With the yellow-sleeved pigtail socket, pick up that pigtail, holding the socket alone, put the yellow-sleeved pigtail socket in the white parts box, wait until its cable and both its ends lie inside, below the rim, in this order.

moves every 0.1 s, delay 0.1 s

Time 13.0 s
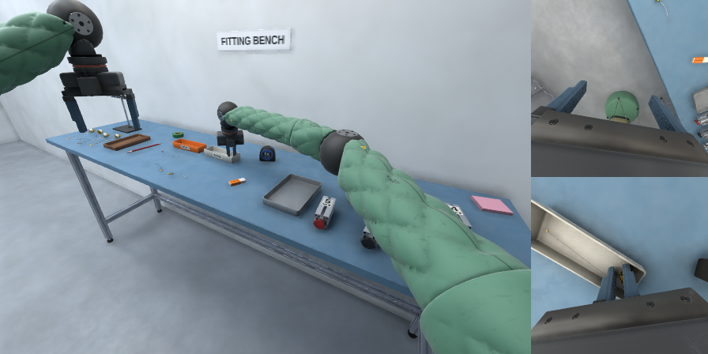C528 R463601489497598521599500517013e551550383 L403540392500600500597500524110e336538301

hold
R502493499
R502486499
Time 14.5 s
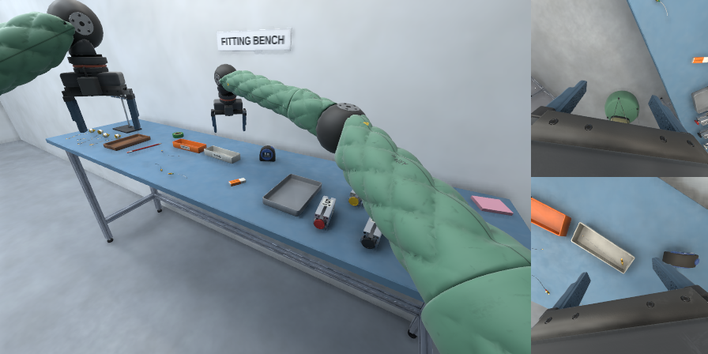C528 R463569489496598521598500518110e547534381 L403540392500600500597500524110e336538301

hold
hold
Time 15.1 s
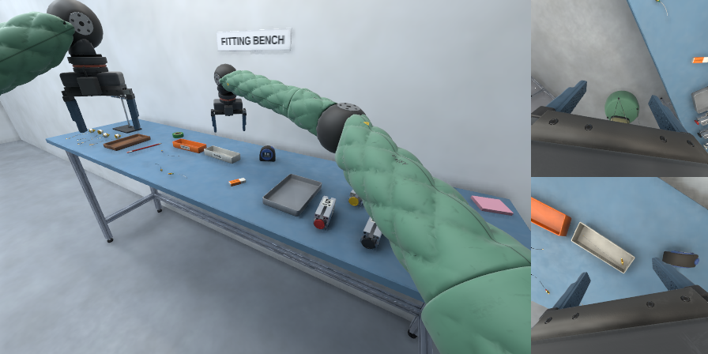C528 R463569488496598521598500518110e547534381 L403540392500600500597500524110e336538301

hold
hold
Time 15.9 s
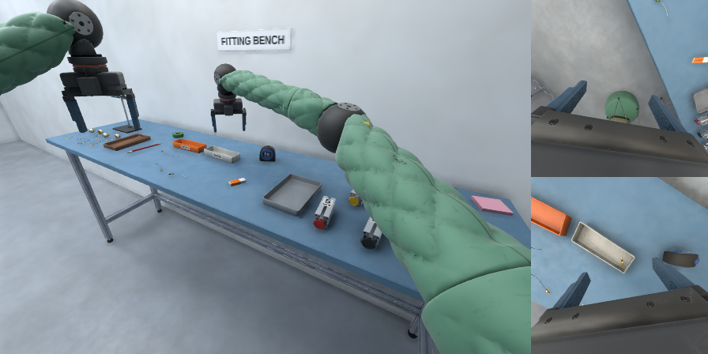C528 R463569488496598521598500518110e547534381 L403540392500600500597500524110e336538301

hold
hold
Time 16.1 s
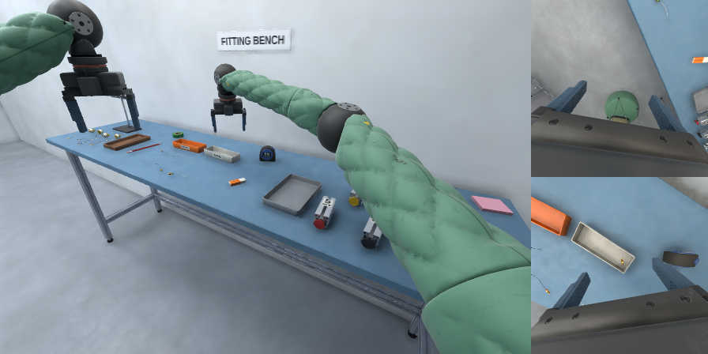C528 R463569488496598521598500518110e547534381 L403540392500600500597500524110e336538301

hold
hold
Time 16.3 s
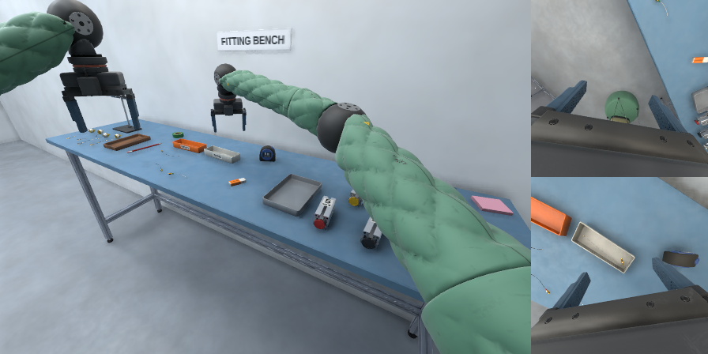C528 R463569488496598521598500518110e547534381 L403540392500600500597500524110e336538301

hold
hold
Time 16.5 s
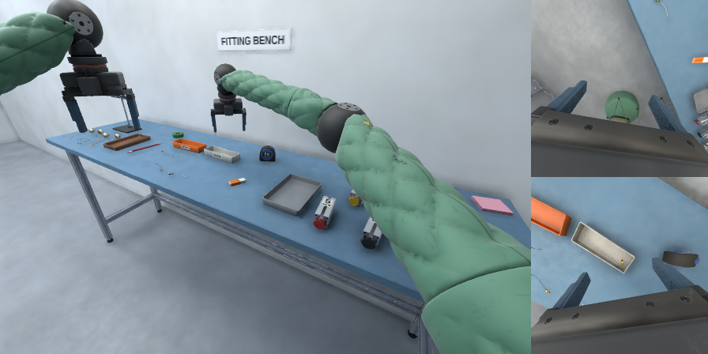C528 R463569488496598521598500518110e547534381 L403540392500600500597500524110e336538301

done
